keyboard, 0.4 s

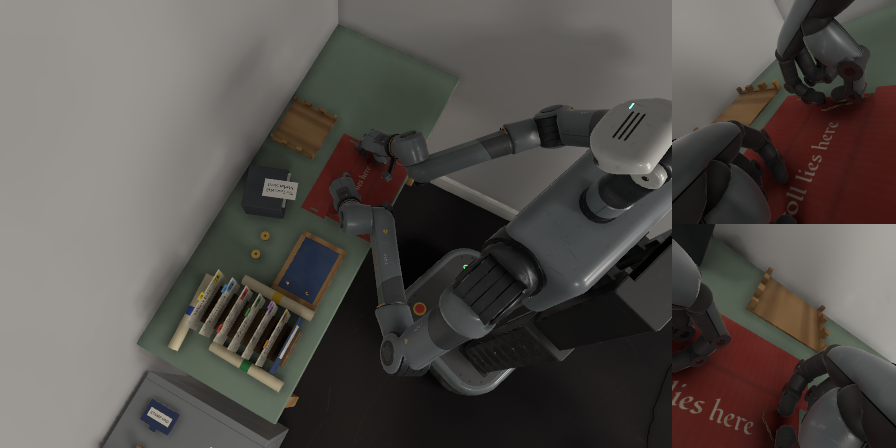R 89 1451 653, 1 100 1, -75 0 66, 0, tips 17 36 106, 25 59 108, 6 44 71, -13 41 63. L 25 1466 546, 8 99 14, 39 10 -91, 16, tips 18 -24 106, 26 -69 109, 6 -43 75, -13 -40 67. Base. Camera 2267, -1 95 30, 100 1 0

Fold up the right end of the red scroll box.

R> a3 f13 s6 z3 index 0 0 1 B 0 0 -0.1
